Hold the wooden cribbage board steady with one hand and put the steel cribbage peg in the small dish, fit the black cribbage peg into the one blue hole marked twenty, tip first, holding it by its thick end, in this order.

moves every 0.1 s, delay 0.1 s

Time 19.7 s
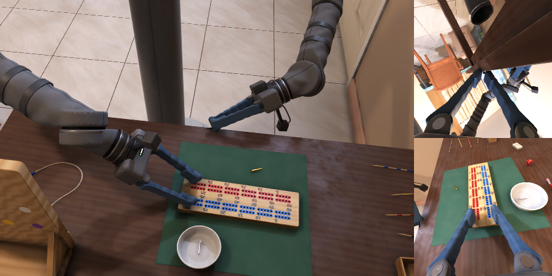C551 R498670355577563489486500401040e380603403 L507676405411529464513441420006e587631504

L500502499500500500494
hold
hold
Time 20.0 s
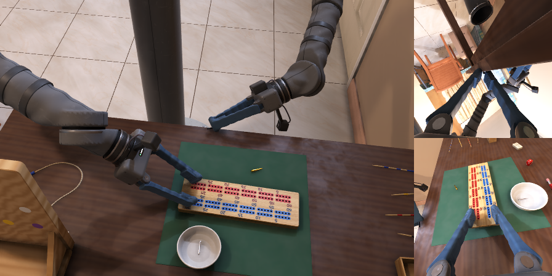C551 R498670355577563489486500401040e380603403 L507676405411529464513441420006e587631504

hold
hold
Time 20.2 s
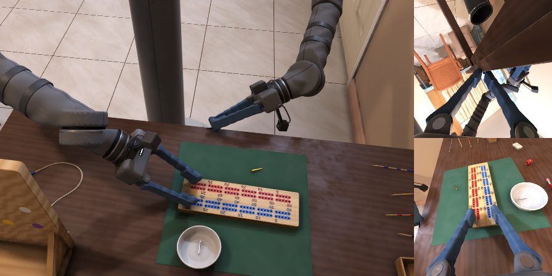C551 R498670355577563489486500401040e380603403 L507676405411529464513441420006e587631504

L500502499
hold
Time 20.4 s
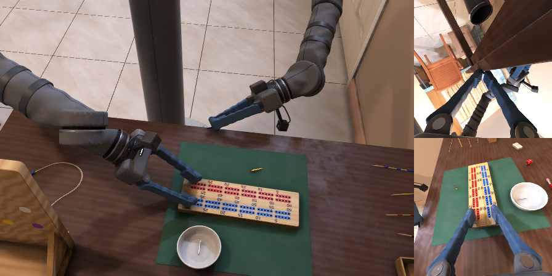C551 R498670355577563489486500401040e380603403 L507675405411528464513441421003e587631504

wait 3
L500500499
L500497500
L500493500
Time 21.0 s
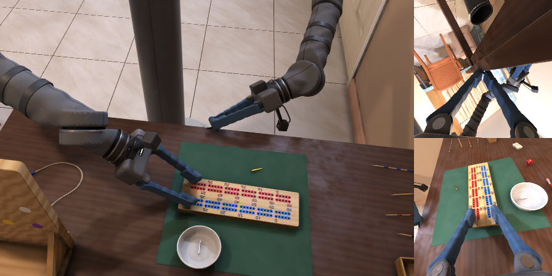C551 R498670355577563489486500401040e380603403 L507675405411529464513441420003e587631504

L500488499
L500486496
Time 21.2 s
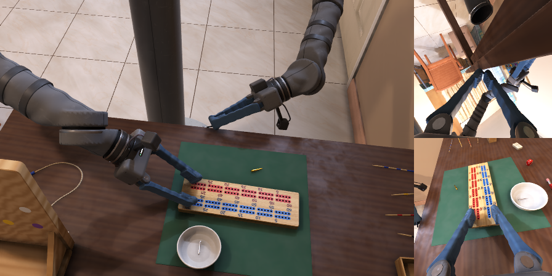C551 R498670355577563489486500401040e380603403 L507674405411529464513441420003e588630505

L500485492
L499487487
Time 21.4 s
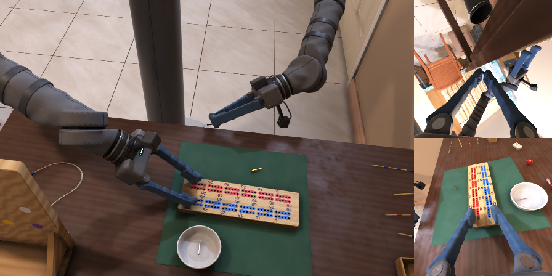C551 R498670355577563489486500401040e380603403 L507671404411529464513441420003e589629504

L498490484
L497494485
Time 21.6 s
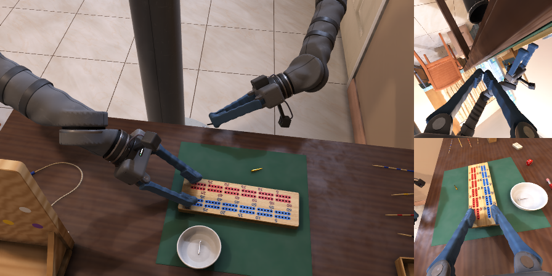C551 R498670355577563489486500401040e380603403 L506669402411529464513441420003e589629503

L498497487
hold
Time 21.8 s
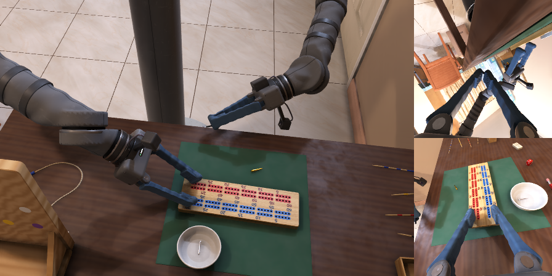C551 R498670355577563489486500401040e380603403 L506668399411529464513441420003e589629500

L500500496
hold
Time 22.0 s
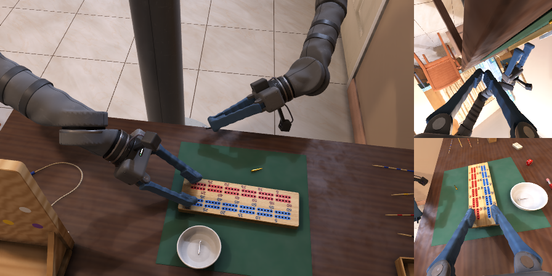C551 R498670355577563489486500401040e380603403 L506668398411529464513441420003e588629499

hold
L502499494499502496500
L504498487498504492500
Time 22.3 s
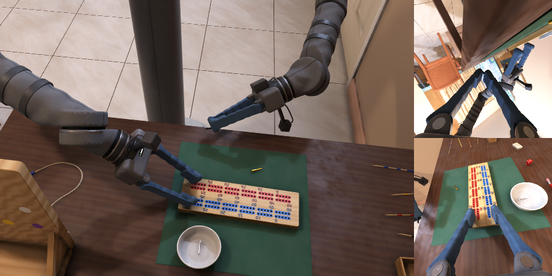C551 R498670355577563489486500401040e380603403 L506668398411529464513441420003e588629499

L508495479496507486500
L510494473496509482500
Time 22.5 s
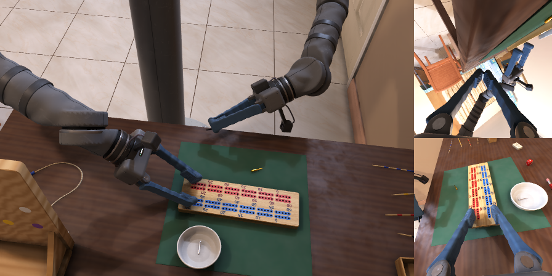C551 R498670355577563489486500401040e380603403 L506667396412532465509440421003e589628496

L512493470495510480500
L512493469495510479500
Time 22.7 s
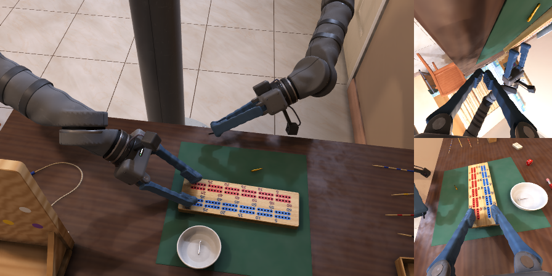C551 R498670355577563489486500401040e380603403 L508666392414540469499437422003e590625490

L511493469494509479500
L511493468494509479500
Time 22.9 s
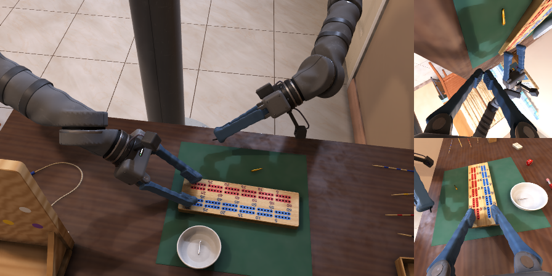C551 R498670355577563489486500401040e380603403 L510665387417549473486436425003e592620482

L509494468494509479500
L508495469494510479500
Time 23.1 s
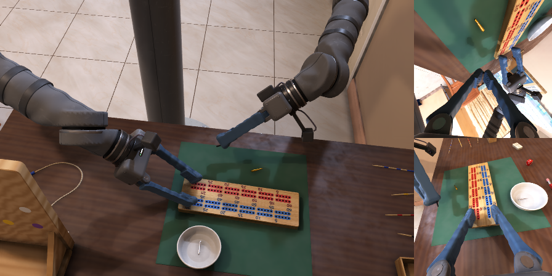C551 R498670355577563489486500401040e380603403 L512664381423559475474435428003e592616475

L505497472494510479500
L503498476495510478500
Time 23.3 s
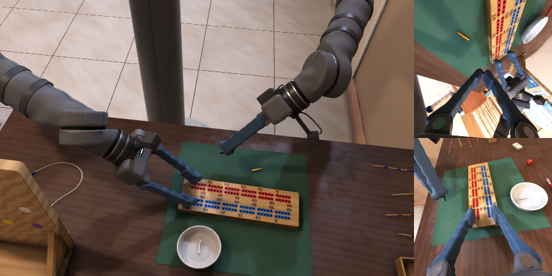C551 R498670355577563489486500401040e380603403 L514663376429567478461437433003e591611467

L501499478495509479500
L500500480494509479500
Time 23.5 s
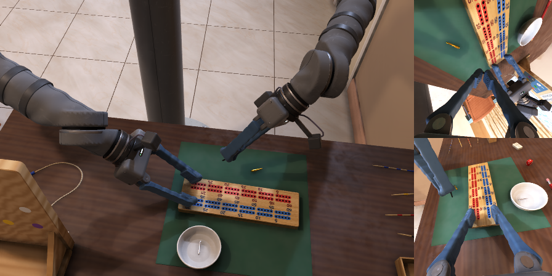C551 R498670355577563489486500401040e380603403 L514663371437575480449441438003e589607461

L500501480494509479500
L499501480494510479500
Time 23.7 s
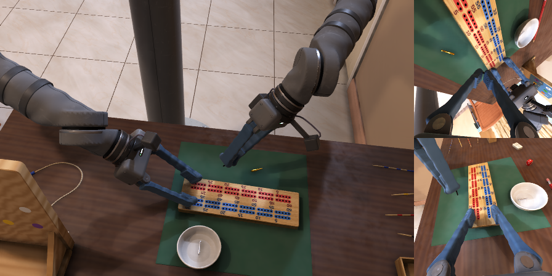C551 R498670355577563489486500401040e380603403 L514662368446582480439446442003e587603455

L498501480494510479500
L498502480494510479500e478483472
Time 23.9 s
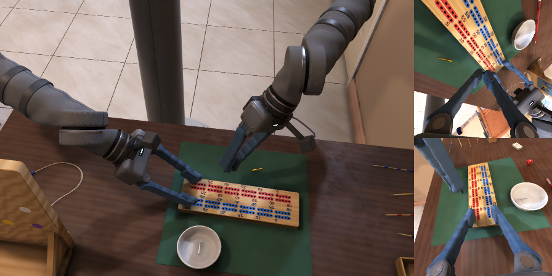C551 R498670355577563489486500401040e380603403 L514663364456588480429452448003e584599449

L497502480494509479500
L497502480494509479500
